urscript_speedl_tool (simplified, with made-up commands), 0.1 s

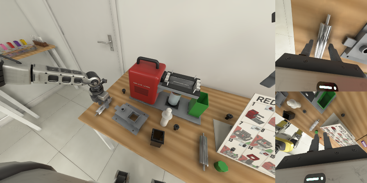R 359 155 195, 0 100 -1, 87 0 48, 16. L -222 485 361, 0 100 0, 89 0 -45, 52. Base. Head 11 45. Camera 511, 0 71 71, 100 0 0

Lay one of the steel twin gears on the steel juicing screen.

right: speedl(in_tool([0.000, 0.000, 0.000, 0.00, 0.00, 0.00]), a=5)
right: rq_move(217)
left: speedl(in_tool([-0.001, -0.001, 0.007, 0.00, 0.00, 0.00]), a=5)
left: rq_move(135)
set_base([0.000, 0.000, 0.00])
set_head([0.00, 0.00])
